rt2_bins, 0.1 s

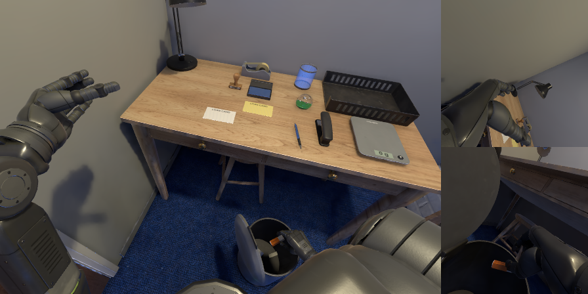R 185 -432 429, 50 7 -87, 87 -9 49, 11, tips 17 28 124, 15 66 125, 7 44 66, -10 42 59, -22 40 53. L 504 -23 1101, 37 -93 4, -91 -35 23, 96, tips 15 12 123, 21 -106 124, 4 -106 125, -13 -107 122, -28 -104 102. Camera 111 -43 1313, 54 -36 -76, -50 -86 5

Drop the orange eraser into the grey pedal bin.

0 128 128 128 128 128 128 200 128 124 128 128 132 128 128 128 130 128 128 130 128 128 130 128 128 128 128 128 128 0 128 128 128 128 128 128 128 128 128 128 128 128 128 128 128
